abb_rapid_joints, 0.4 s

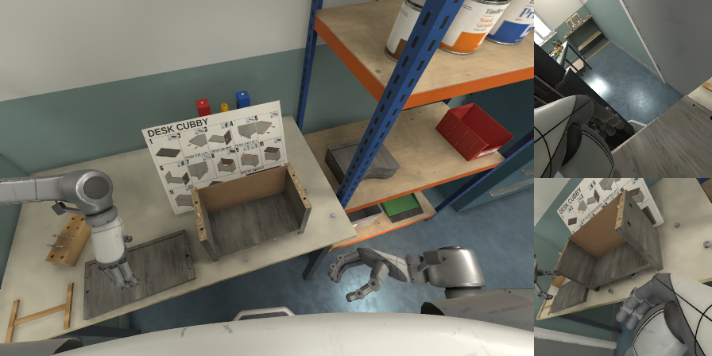R joints 5 82 -81 127 8 12 111, 224 -193 957, -45 84 -30, 84 29 -45, 46, tips 14 20 134, 25 82 135, 6 82 135, -12 83 131. L joints 53 72 -97 99 -74 69 40, 341 354 905, 3 -1 -100, 98 21 2, 104, tips 9 10 133, 25 -112 135, 6 -113 136, -11 -113 131. Torso joints 887. Base. Head -5 56. Camera 125 -5 1574, 56 -5 -83, -9 -100 0
T_ROB_R: MoveAbsJ [5.4,81.5,-81.5,127.1,8.2,12.5,110.8], vmax, fine, tool0;
T_ROB_R: g_MoveTo 45.9;
T_ROB_R: Set_thumb [13.6,19.9,133.9];
T_ROB_R: Set_index [24.9,82.1,134.9];
T_ROB_R: Set_middle [6.4,81.9,135.1];
T_ROB_R: Set_ring [-11.8,82.7,131.5];
T_ROB_L: MoveAbsJ [53.1,71.6,-96.6,99.0,-74.4,69.2,39.9], vmax, fine, tool0;
T_ROB_L: g_MoveTo 103.7;
T_ROB_L: Set_thumb [8.8,10.0,133.0];
T_ROB_L: Set_index [24.9,-112.4,134.6];
T_ROB_L: Set_middle [6.1,-112.5,135.6];
T_ROB_L: Set_ring [-11.2,-113.0,131.4];
Set_torso [887.3];
Set_base [0.0,0.0,0.0];
Set_head [-5.1,55.9];

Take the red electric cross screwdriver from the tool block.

T_ROB_R: MoveAbsJ [5.3,81.5,-81.4,127.2,8.2,12.4,110.8], vmax, fine, tool0;
T_ROB_R: g_MoveTo 46.1;
T_ROB_R: Set_thumb [13.6,19.2,133.8];
T_ROB_L: Set_thumb [8.8,11.1,132.9];
T_ROB_L: Set_index [25.0,-112.5,135.4];
T_ROB_L: Set_middle [6.1,-113.0,134.9];
T_ROB_L: Set_ring [-11.2,-113.0,131.3];
Set_base [0.0,0.1,-8.8];
